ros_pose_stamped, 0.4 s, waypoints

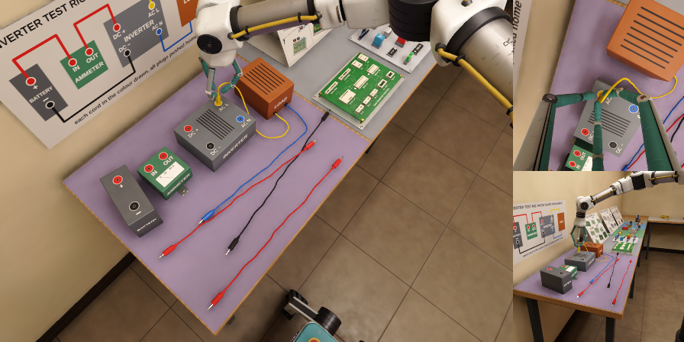R 738 -320 115, 15 -2 -99, -98 13 -15, 16, tips 0 -15 198, 16 7 199, -10 3 198. Base. Camera 267 91 819, 28 -37 -88, -76 -65 3
pose: {position: {x: 0.7378, y: -0.3204, z: 0.1153}, orientation: {x: -0.657, y: 0.750, z: -0.058, w: 0.049}}
gripper: {position: 0.0156}
thumb: {thumb_x: 0.0000, thumb_y: -0.0153, thumb_z: 0.1984}
index: {index_x: 0.0157, index_y: 0.0068, index_z: 0.1988}
middle: {middle_x: -0.0095, middle_y: 0.0035, middle_z: 0.1982}
base: {forward: 0.0000, left: 0.0000, turn_left: 0.000}

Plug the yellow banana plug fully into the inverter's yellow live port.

pose: {position: {x: 0.7360, y: -0.3171, z: 0.1150}, orientation: {x: -0.646, y: 0.764, z: -0.003, w: 0.003}}
gripper: {position: 0.0141}
thumb: {thumb_x: 0.0000, thumb_y: -0.0159, thumb_z: 0.1984}
index: {index_x: 0.0150, index_y: 0.0064, index_z: 0.1988}
middle: {middle_x: -0.0079, middle_y: 0.0044, middle_z: 0.1979}
